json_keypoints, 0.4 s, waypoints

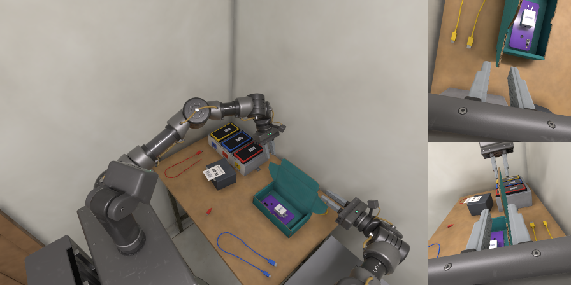R 703 -154 223, -5 100 -5, 100 5 1, 25. L 697 135 211, 0 -42 -91, -100 -3 1, 26. Base. Camera 83 -337 1018, 40 59 -70, 81 -58 -3
{"right": {"points": [708.9, -273.3, 229.2, 680.4, -154.7, 223.0, 725.2, -152.4, 223.4]}, "left": {"points": [696.6, 185.3, 320.3, 673.7, 134.0, 211.8, 719.8, 135.5, 211.2]}, "base": [0.0, 0.0, 0.000]}

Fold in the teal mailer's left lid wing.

{"right": {"points": [711.8, -271.1, 222.9, 684.6, -152.1, 222.3, 729.4, -150.3, 222.9]}, "left": {"points": [696.1, 185.8, 320.5, 673.2, 134.4, 212.1, 719.4, 135.9, 211.4]}, "base": [0.1, 0.0, 0.000]}
